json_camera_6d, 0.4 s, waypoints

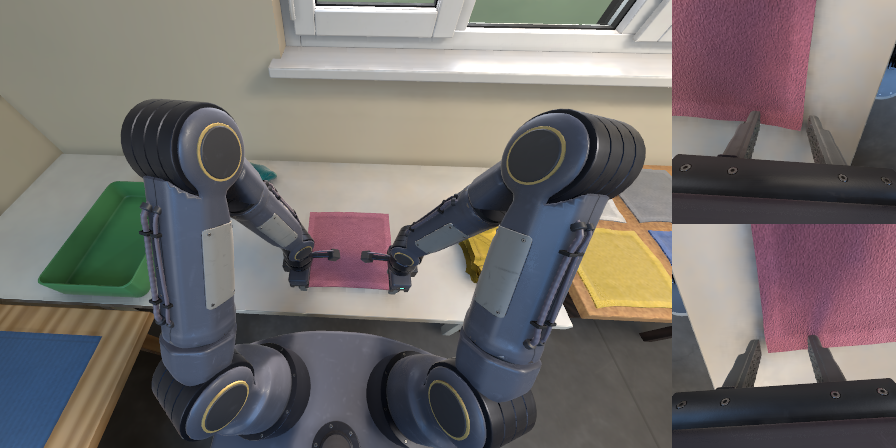R 161 165 744, 0 53 85, 4 -85 53, 50. L -91 157 749, 0 54 84, -4 84 -54, 51. Base. Head 3 55. Camera 728, 0 -57 -82
{"right": {"position": [0.161, 0.165, 0.744], "rotation": [-0.999, -0.033, 0.024, 0.041, -0.846, 0.532], "gripper": 0.050}, "left": {"position": [-0.091, 0.157, 0.749], "rotation": [0.999, 0.036, -0.023, -0.042, 0.842, -0.538], "gripper": 0.051}, "base": [0.000, 0.000, 0.000], "head": [0.051, 0.960]}

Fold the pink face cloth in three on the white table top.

{"right": {"position": [0.161, 0.169, 0.751], "rotation": [-0.999, -0.033, 0.024, 0.041, -0.845, 0.532], "gripper": 0.050}, "left": {"position": [-0.090, 0.161, 0.756], "rotation": [0.999, 0.036, -0.023, -0.043, 0.842, -0.538], "gripper": 0.051}, "base": [0.000, 0.000, 0.000], "head": [0.052, 0.961]}
